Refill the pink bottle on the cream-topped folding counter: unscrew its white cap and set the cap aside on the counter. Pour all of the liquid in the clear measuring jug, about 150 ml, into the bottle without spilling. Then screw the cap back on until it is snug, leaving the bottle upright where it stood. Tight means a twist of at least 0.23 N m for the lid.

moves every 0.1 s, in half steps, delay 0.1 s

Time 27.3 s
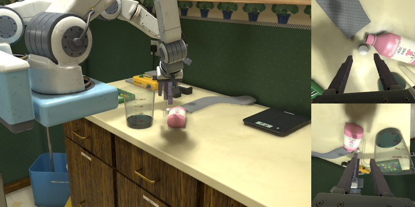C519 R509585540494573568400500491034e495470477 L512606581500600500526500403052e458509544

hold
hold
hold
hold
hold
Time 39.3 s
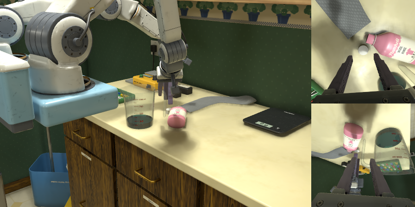C519 R509585540494573568400500491034e495470477 L512606581500600500526500403052e458509544

hold
hold
hold
hold
hold
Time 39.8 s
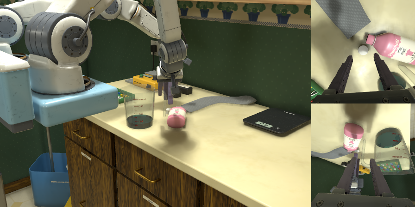C519 R509585540494573568400500491034e495470477 L512606581500600500526500403052e458509544

hold
hold
hold
hold
hold
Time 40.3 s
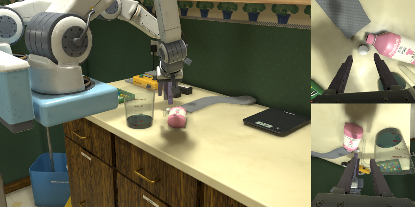C519 R509585540494573568400500491034e495470477 L512606581500600500526500403052e458509544

hold
hold
hold
hold
hold
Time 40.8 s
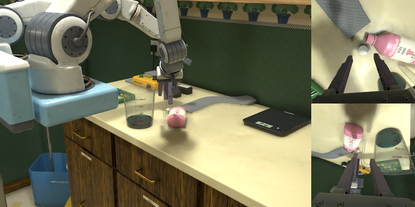C519 R509585540494573568400500491034e495470477 L512606581500600500526500403052e458509544

hold
hold
hold
hold
hold
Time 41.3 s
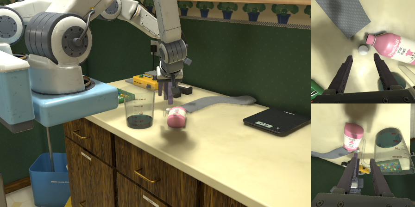C519 R509585540494573568400500491034e495470477 L512606581500600500526500403052e458509544

hold
hold
hold
hold
hold
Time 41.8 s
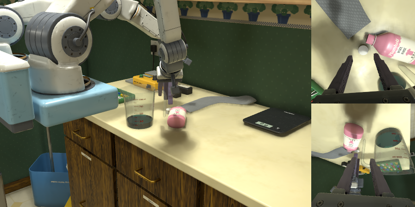C519 R509585540494573568400500491034e495470477 L512606581500600500526500403052e458509544

hold
hold
hold
hold
hold
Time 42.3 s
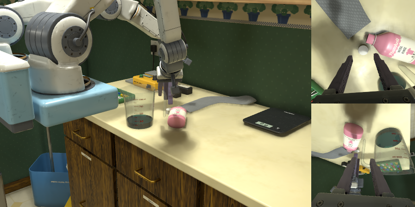C519 R509585540494573568400500491034e495470477 L512606581500600500526500403052e458509544

hold
hold
hold
hold
hold
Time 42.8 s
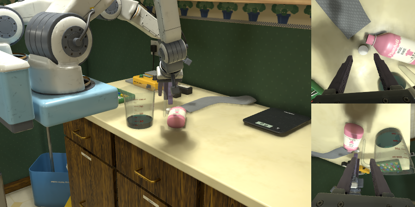C519 R509585540494573568400500491034e495470477 L512606581500600500526500403052e458509544

hold
hold
hold
hold
hold
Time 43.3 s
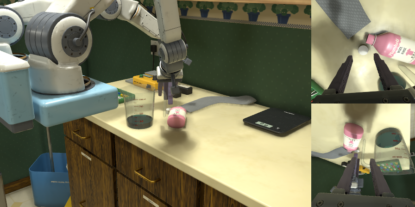C519 R509585540494573568400500491034e495470477 L512606581500600500526500403052e458509544

hold
hold
hold
hold
hold
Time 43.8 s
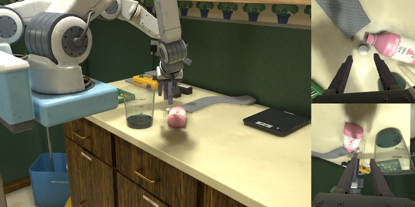C519 R509585540494573568400500491034e495470477 L512606581500600500526500403052e458509544

hold
hold
hold
hold
hold
